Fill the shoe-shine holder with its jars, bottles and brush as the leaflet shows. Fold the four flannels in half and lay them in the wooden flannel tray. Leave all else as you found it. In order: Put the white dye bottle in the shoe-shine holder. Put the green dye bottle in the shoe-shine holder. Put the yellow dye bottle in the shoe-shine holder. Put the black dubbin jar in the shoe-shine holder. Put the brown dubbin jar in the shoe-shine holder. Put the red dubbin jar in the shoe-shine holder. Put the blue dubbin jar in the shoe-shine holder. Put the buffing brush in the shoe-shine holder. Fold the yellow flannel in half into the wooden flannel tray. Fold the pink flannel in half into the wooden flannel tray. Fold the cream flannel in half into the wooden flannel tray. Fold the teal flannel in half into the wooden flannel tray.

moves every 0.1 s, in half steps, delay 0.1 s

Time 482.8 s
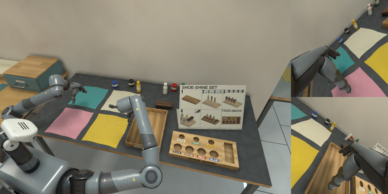C542 R473707439499600500538501593096t517487622i529606624m506607625r482607621e497696342 L377705489500600501462501407096t517513622i529394623m506393625r482393621e289699443

hold
E510506
E535522
E568542
E593558
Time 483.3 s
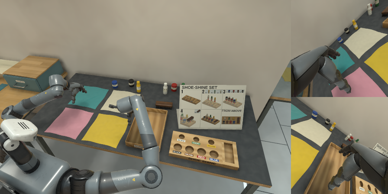C542 R473707438499600500538501593096t517487622i529606624m506607625r482607621e497696342 L377705489500600501462501407096t517513622i529394623m506393625r482393621e289699443

E601563
E587554
E556535
hold
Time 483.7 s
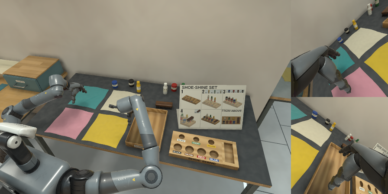C542 R473707438499600500538501593096t517487622i529606624m506607625r482607621e497696342 L377705489500600501462501407096t517513622i529394623m506393625r482393621e289699443

hold
hold
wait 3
E499499
E486496
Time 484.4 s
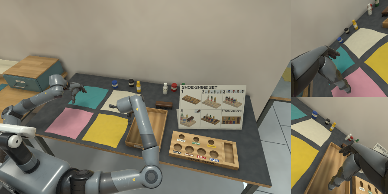C542 R473707438499600500538501593096t517487622i529606624m506607625r482607621e497696342 L377705489500600501462501407096t517513622i529394623m506393625r482393621e289699443

E462489
E431480
E400470
E373462
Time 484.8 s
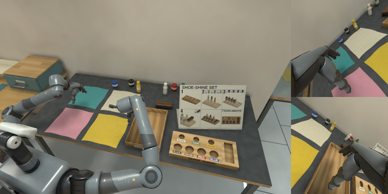C542 R473707438499600500538501593096t517487622i529606624m506607625r482607621e497696342 L377705489500600501462501407096t517513622i529394623m506393625r482393621e289699443

E354456
E343453
E342453
E351456
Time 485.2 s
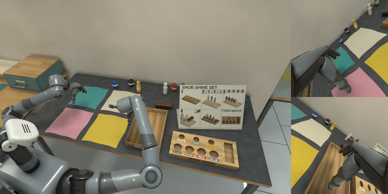C542 R473707438499600500538501593096t517487622i529606624m506607625r482607621e497696342 L377705489500600501462501407096t517513622i529394623m506393625r482393621e289699443

E368461
E393468
E424477
E457487
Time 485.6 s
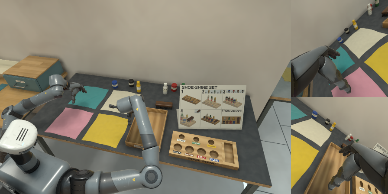C542 R473707438499600500538501593096t517487622i529606624m506607625r482607621e497696342 L377705489500600501462501407096t517513622i529394623m506393625r482393621e289699443

hold
hold
hold
hold
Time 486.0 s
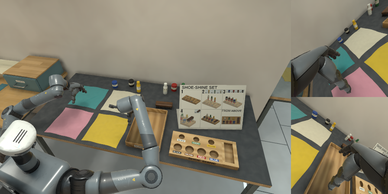C542 R473707438499600500538501593096t517487622i529606624m506607625r482607621e497696342 L377705489500600501462501407096t517513622i529394623m506393625r482393621e289699443

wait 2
R500498500 L500498500
R500492500e500492500 L500492500e500492500
R500480500e500480500 L500480500e500480500
R500468500e500468500 L500468500e500468500
R500458498e500460500 L500458498e500460500
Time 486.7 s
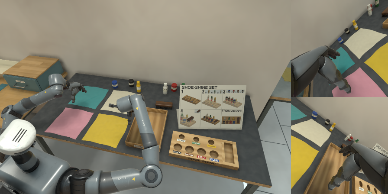C542 R473705439499600500538501593096t517487622i529606624m506607625r482607621e497694342 L377702489500600500462500407096t517513622i529394623m506393625r482393621e289697443

R500450498e500456502 L500450498e502456502
R500448500e500454502 L500448500e502454502
R498450500e500454502 L500450500e500454500
R498452500e500454502 L500454500e500454500
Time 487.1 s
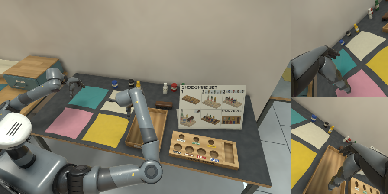C542 R473695438499600500538501593096t517487622i529606624m506607625r482607621e497685342 L377692489500600501462501407096t517513622i529394623m506393625r482393621e290688443

R500454500e500454500 L500456500e500454500
R500456500e500454498 L500456500e500454498
R500458500e500456498 L500458500e500456498
R500458500e500460500 L500458500e500460500
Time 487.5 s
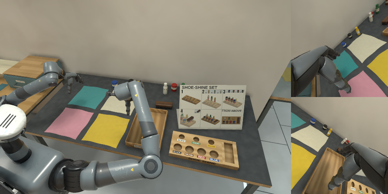C542 R473685438499600500538501593096t517487622i529606624m506607625r482607621e497675342 L377682489500600500462500407096t517513622i529394623m506393625r482393621e290678443

R500462500e500464500 L498462500e500464500
R500466500e500466500 L500464500e500466500
R500468500e500466500 L500468500e500466500
R500464500e500462500 L500464500e500464500
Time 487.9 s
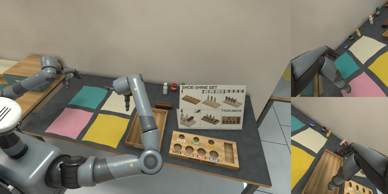C542 R473676439499600500538501593096t517487622i529606624m506607625r482607621e497666342 L377674489500600500462501407096t517513622i529394623m506393625r482393621e290670443

R500458500e500458500 L500458500e500460500
R500460498e500460500 L500460498e500460500
R500462498e500460498 L500462498e498458498
R500470500e500464498 L500470500e498466496
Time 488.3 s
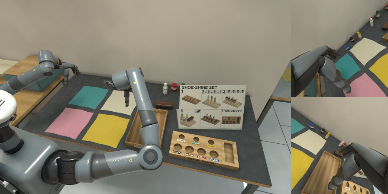C542 R473668438499600500538501593096t517487622i529606624m506607625r482607621e497658342 L377665489500600501462501407096t517513622i529394623m506393625r482393621e290661443

R500480500e500472496 L500480500e498476496
L500490500e498484500
R500498500
hold
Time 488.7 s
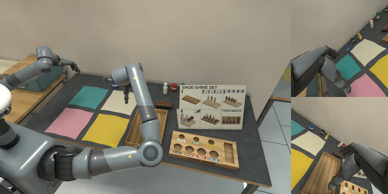C542 R473664438499600500538501593096t517487622i529606624m506607625r482607621e497652342 L377661489500600501462501407096t517513622i529394623m506393625r482393621e289656443

hold
hold
hold
B500500494
B500500483
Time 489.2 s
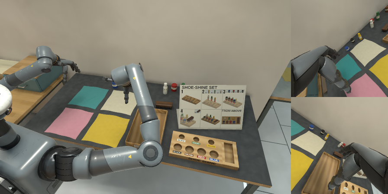C542 R473663438499600500538501593096t517487622i529606623m506607625r482607621e497653342 L377661489500600501462501407096t517513622i529394623m506393625r482393621e289656443

L500500500 B500500468
R504500498 L504500498 B500500456
R505500495 L506498497 B500500446
B500500438
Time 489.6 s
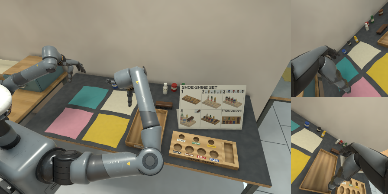C542 R481663430499600499545501589096t517487622i529606623m506607625r482607621e497653332 L388661488501600500455501411096t517513622i529394623m506393625r482393621e298656448

B500500431
L501500498 B500500426
R499500498 B500500423
B500500421
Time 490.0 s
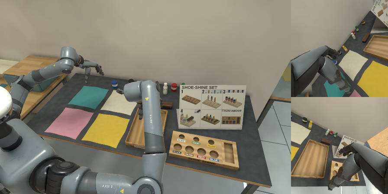C542 R497663405499600500562501579096t517487622i529606623m506607625r482607621e493653305 L418661480500600500438500421096t517513622i529394623m506393625r482393621e322656459

B500500423
R499498498 B500500426
B500500431
B500500438
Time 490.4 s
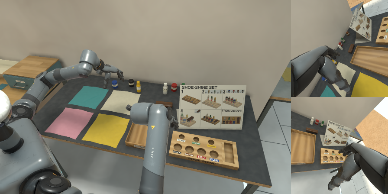C542 R509664372499600500578501562096t517487622i529606623m506607625r482607621e482653277 L450661463500600500422500438096t517513622i529394623m506393625r482393621e351656466

B500500447
L498498501 B500500458
R498498504 L498500504 B500500469
L497500506 B500500482
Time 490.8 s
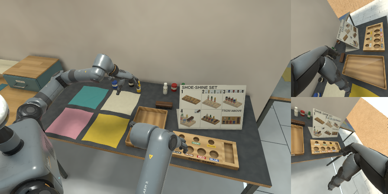C542 R513664348499600500587501549096t517487622i529606623m506607625r482607621e471653258 L470661447500600500413500451096t517513622i529394623m506393625r482393621e373656467

R499500504 B501500493
R499500504 L496500504 B506500500
B516500501
B527500501
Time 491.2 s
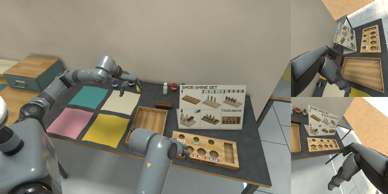C542 R514663344499600500589500545096t517487622i529606623m506607625r482607621e469653255 L473661445501600500411501454096t517513622i529394623m506393625r482393621e377656467

B537500500
B546500500
B553500500
B559500500
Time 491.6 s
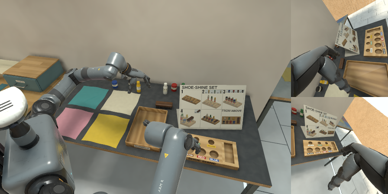C542 R527663351499600500589500546096t517487622i529606623m506607625r482607621e483653262 L487661452501600500411501454096t517513622i529394623m506393625r482393621e390656474

B563500500
B565500500
B566500500
B565500500
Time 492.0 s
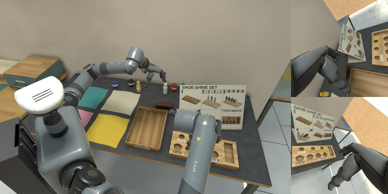C542 R551663363499600500589501546096t517487622i529606623m506607625r482607621e506653274 L510661464501600500411501454096t517513622i529394623m506393625r482393621e414656486

B561500500
B556500500
B549500500
B542500500
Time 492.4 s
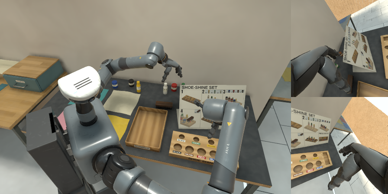C542 R576664375499600500589501546096t517487622i529606623m506607625r482607621e530653286 L535661476500600500411500454096t517513622i529394623m506393625r482393621e438656498

B532500500
B522500500
B511500500
hold
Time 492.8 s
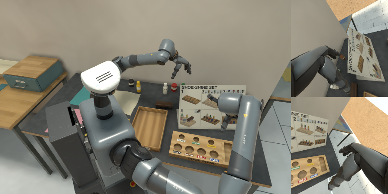C542 R589664382499600500589501546096t517487622i529606623m506607625r482607621e543653293 L548661483500600500411500454096t517513622i529394623m506393625r482393621e451656504

hold
hold
hold
L504502501
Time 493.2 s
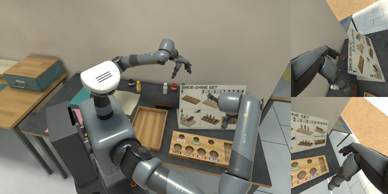C542 R588663382499600500589500546096t517487622i529606623m506607625r482607621e544653293 L548660483501600500411501454096t517513622i529394623m506393625r482393621e452656505

hold
hold
hold
E507501
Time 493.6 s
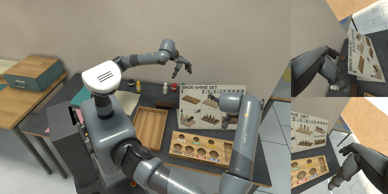C542 R589663382499600500589501546096t517487622i529606623m506607625r482607621e544653293 L548661483500600500411500454096t517513622i529394623m506393625r482393621e452656505

E526505
E554511
E585517
E614523
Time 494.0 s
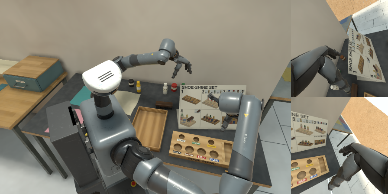C542 R589663382499600500589501546096t517487622i529606623m506607625r482607621e544653293 L548661483500600500411501454096t517513622i529394623m506393625r482393621e452656505

E638528
E654531
E661532
E660532
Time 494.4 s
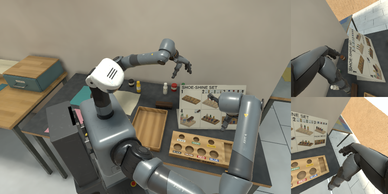C542 R589663382499600500589501546096t517487622i529606623m506607625r482607621e544653293 L548661483501600500411501454096t517513622i529394623m506393625r482393621e452656505

E651530
E633527
E608522
E577515
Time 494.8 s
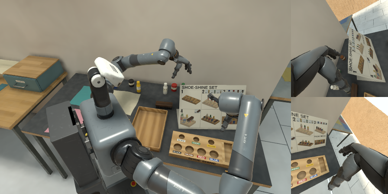C542 R589663382499600500589501546096t517487622i529606623m506607625r482607621e544653293 L548661483501600500411501454096t517513622i529394623m506393625r482393621e452656505

hold
hold
hold
hold
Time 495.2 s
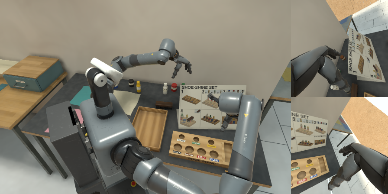C542 R589663382499600500589501546096t517487622i529606623m506607625r482607621e544653293 L548661483500600500411501454096t517513622i529394623m506393625r482393621e452656505

hold
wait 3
R500500500501502501500
R499504501504504504500
R499506504506508508500
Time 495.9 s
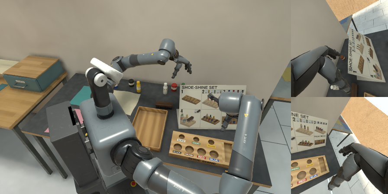C542 R589663382499600501589501545096t517487622i529606623m506607625r482607621e544653293 L548661483501600500411501454096t517513622i529394623m506393625r482393621e452656505

R499508507509512511500e500498500
R499512510513516515500e499494499
R497514511517522520500e499496499
R499516513518528524500e500498500
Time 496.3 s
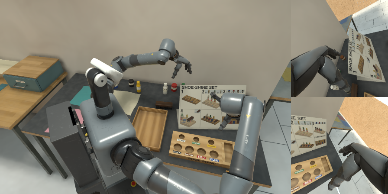C542 R588665384491599508592506538096t517487622i529606623m506607625r482607621e544653293 L548661483500600500411501454096t517513622i529394623m506393625r482393621e452656505

R500518514520532528500e501502501
R501518516523536531500e500500500
R503520514523542534500e500500500
R506520514523548539500e500498500
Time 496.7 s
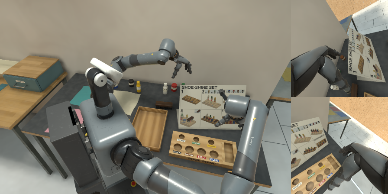C542 R587669387475593526596521517096t517487622i529606623m506607625r482607621e544652294 L548661483501600500411501454096t517513622i529394623m506393625r482393621e452656505

R509522514523552542500e500496500
R510522513523558545500e500500500
R516522510523564548500e500500500
R521524507521568549500e500500500
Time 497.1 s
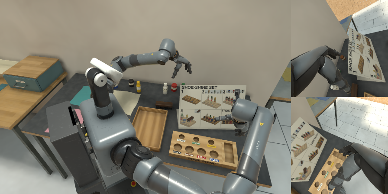C542 R589673391463576554585551487096t517487622i529606623m506607625r482607621e544652294 L548661483501600500411501454096t517513622i529394623m506393625r482393621e452656505

R525524503519572552500e500498500
R527528498516576555500e500498500
R532530493514580557500e500500500
R537532489513584558500e499496499
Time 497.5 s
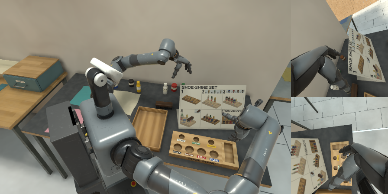C542 R594678393474554580543581460096t517487622i529606623m506607625r482607621e545652294 L548661483501600500411501454096t517513622i529394623m506393625r482393621e452656505

R537534483510586561500e499496499
R537536477507586561500e500500500
R537538472506586562500e500500500
R537540466505588564500e499496499
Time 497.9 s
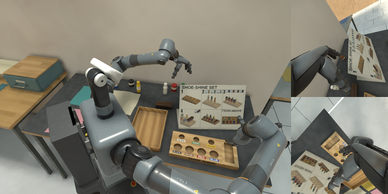C542 R603685390509543590476589460096t517487622i529606623m506607625r482607621e545651294 L548661483501600500411501454096t517513622i529394623m506393625r482393621e452656505

R535540462502590564500e499498499
R532540459500588562500e499500499
R528538457500586562500e499498499
R524534456499584561500e500498500
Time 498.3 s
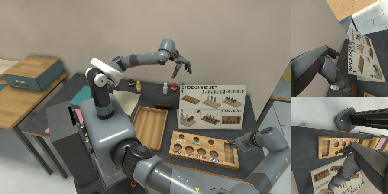C542 R612694381542554573423563497096t517487622i529606623m506607625r482607621e545651294 L548661483501600500411501454096t517513622i529394623m506393625r482393621e452656505

R522532455500582559500e500496500
R520530455502580558500e500496500
R518526456500574557500e499498499
R515522459500570554500
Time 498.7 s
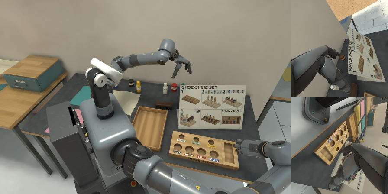C542 R618702371548576544417525549096t517487622i529606623m506607625r482607621e544650294 L548661483501600500411501454096t517513622i529394623m506393625r482393621e452656505

R515520462502568549500
R514518463502564547500
R514512466503558542500e499494499
R513510470503554540500
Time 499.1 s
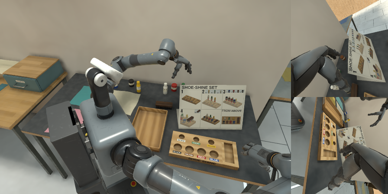C542 R621707362533592523447497585096t517487622i529606623m506607625r482607621e544651294 L548661483501600500411501454096t517513622i529394623m506393625r482393621e452656505

R513506473502548535500
R510506476503542531500
R508504480504536527500
R508502483503530523500e501498501
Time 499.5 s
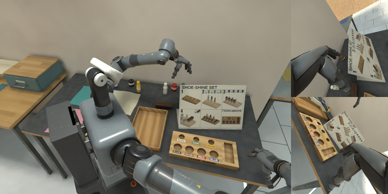C542 R623709355514598517484486598096t517487622i529606623m506607625r482607621e544651293 L548661483501600500411501454096t517513622i529394623m506393625r482393621e452655505

R508502486503524517500e501496501
R507500490501518513500e497492500
R503500492500512508500e499498499
R501498496501506504500e497500497
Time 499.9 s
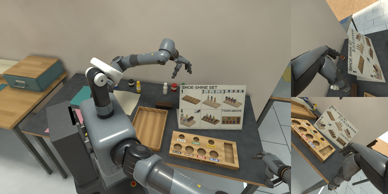C542 R624710352503598517505483598096t517487622i529606623m506607625r482607621e544650294 L548661483501600500411501454096t517513622i529394623m506393625r482393621e452656505

hold
hold
hold
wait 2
Lr501516502
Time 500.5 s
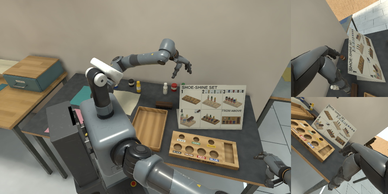C542 R624709352501598518508482598096t517487622i529606623m506607625r482607621e544650293 L548661483500600500411501454096t517513622i529394623m506393625r482393621e452656505

Lr504543493
Lr505563466
Lr503550448
hold
